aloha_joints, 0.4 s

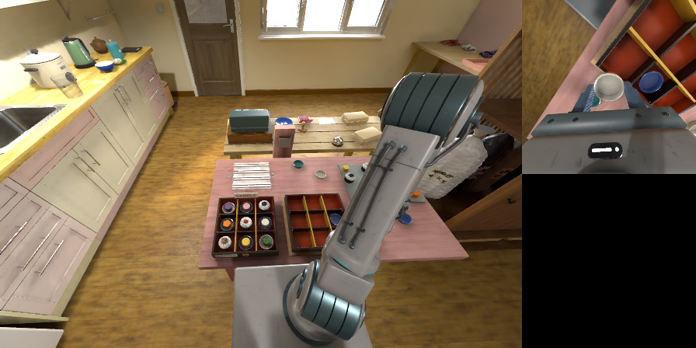R joints 28 29 -24 136 34 20 -36, 288 -262 885, 0 -1 -100, 72 70 0, 55. Torso joints 561. Base. Camera 2 146 1570, 66 -4 -75, -5 -100 0
[0.487, 0.510, -0.412, 2.369, 0.597, 0.349, -0.622, 0.50, 0.561, 0.000, 0.000, 0.000]

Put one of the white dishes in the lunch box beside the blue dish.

[0.423, 0.482, -0.338, 2.481, 0.659, 0.252, -0.572, 0.49, 0.561, 0.000, 0.000, 0.000]
